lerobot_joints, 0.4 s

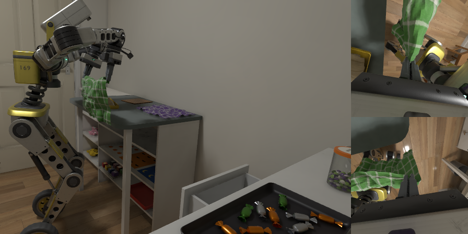R joints 128 64 -108 116 118 -109 31, 322 -287 1037, -19 -7 -98, 37 -93 0, 3. L joints 108 17 -84 119 128 -80 33, 213 -19 1016, -32 -12 -94, -87 -35 35, 2. Torso joints 352. Base. Camera 257 -1491 1142, 32 92 -23, 95 -32 7
{"right_j1.pos": 128.3, "right_j2.pos": 63.9, "right_j3.pos": -107.6, "right_j4.pos": 116.0, "right_j5.pos": 118.4, "right_j6.pos": -108.5, "right_j7.pos": 30.9, "right_grip.pos": 2, "left_j1.pos": 108.1, "left_j2.pos": 17.2, "left_j3.pos": -84.1, "left_j4.pos": 118.7, "left_j5.pos": 127.7, "left_j6.pos": -80.3, "left_j7.pos": 33.2, "left_grip.pos": 2, "t1.pos": 351.7, "forward.pos": 0.0, "left.pos": 0.0, "turn_left.pos": 0.0}

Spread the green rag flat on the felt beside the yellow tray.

{"right_j1.pos": 126.6, "right_j2.pos": 64.7, "right_j3.pos": -108.0, "right_j4.pos": 117.3, "right_j5.pos": 116.7, "right_j6.pos": -106.9, "right_j7.pos": 31.0, "right_grip.pos": 4, "left_j1.pos": 106.6, "left_j2.pos": 17.3, "left_j3.pos": -85.6, "left_j4.pos": 119.8, "left_j5.pos": 125.4, "left_j6.pos": -78.9, "left_j7.pos": 33.4, "left_grip.pos": 0, "t1.pos": 351.8, "forward.pos": 0.0, "left.pos": 0.0, "turn_left.pos": 0.0}
